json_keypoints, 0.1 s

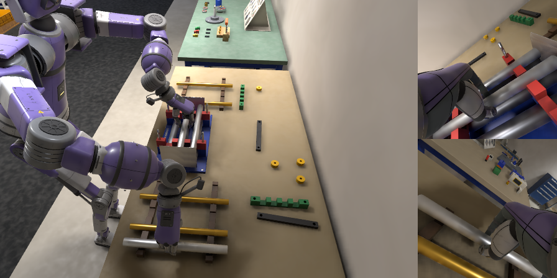R 546 -473 36, 0 0 -100, -1 -100 0, 9, tips 15 29 124, 15 63 125, 7 43 68, -10 41 60. L 508 0 86, 0 1 -100, -100 0 0, 11, tips 15 -28 124, 16 -62 125, 7 -45 63, -10 -42 56. Base. Camera 671 -819 784, -6 73 -68, 100 8 0
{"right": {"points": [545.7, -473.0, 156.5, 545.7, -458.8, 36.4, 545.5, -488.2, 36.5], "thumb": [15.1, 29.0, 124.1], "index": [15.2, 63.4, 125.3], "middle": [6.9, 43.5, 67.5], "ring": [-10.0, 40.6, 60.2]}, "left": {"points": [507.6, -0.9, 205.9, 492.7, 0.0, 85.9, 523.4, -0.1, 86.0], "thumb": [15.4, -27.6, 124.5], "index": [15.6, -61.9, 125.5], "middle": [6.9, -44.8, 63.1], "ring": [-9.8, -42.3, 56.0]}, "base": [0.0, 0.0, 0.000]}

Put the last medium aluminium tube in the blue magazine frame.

{"right": {"points": [544.5, -470.0, 191.5, 544.1, -459.4, 71.5, 544.4, -479.4, 71.4], "thumb": [16.3, 46.1, 119.2], "index": [18.2, 46.4, 119.3], "middle": [6.9, 43.5, 64.5], "ring": [-10.0, 41.6, 57.2]}, "left": {"points": [507.6, -0.9, 199.9, 498.0, 0.0, 79.9, 518.0, -0.1, 80.0], "thumb": [16.4, -32.6, 123.5], "index": [16.6, -57.9, 124.5], "middle": [6.9, -44.3, 63.3], "ring": [-9.8, -43.3, 56.0]}}
